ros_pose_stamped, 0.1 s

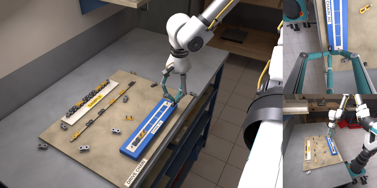R 379 -325 75, 0 -1 -100, 82 -58 0, 2, tips 0 -6 199, 7 4 200, -7 4 199. Base. Camera 104 314 694, 43 -63 -65, -84 -54 -3
pose: {position: {x: 0.3790, y: -0.3250, z: 0.0748}, orientation: {x: 0.888, y: 0.460, z: -0.002, w: 0.003}}
gripper: {position: 0.0021}
thumb: {thumb_x: 0.0000, thumb_y: -0.0064, thumb_z: 0.1995}
index: {index_x: 0.0068, index_y: 0.0042, index_z: 0.1997}
middle: {middle_x: -0.0070, middle_y: 0.0039, middle_z: 0.1995}
base: {forward: 0.0000, left: 0.0000, turn_left: 0.000}

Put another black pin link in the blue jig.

pose: {position: {x: 0.3931, y: -0.2645, z: 0.0742}, orientation: {x: 0.878, y: 0.479, z: 0.000, w: 0.000}}
gripper: {position: 0.0000}
thumb: {thumb_x: 0.0000, thumb_y: -0.0028, thumb_z: 0.1983}
index: {index_x: 0.0010, index_y: 0.0018, index_z: 0.1977}
middle: {middle_x: -0.0014, middle_y: 0.0007, middle_z: 0.1974}
base: {forward: 0.0000, left: 0.0002, turn_left: 0.000}
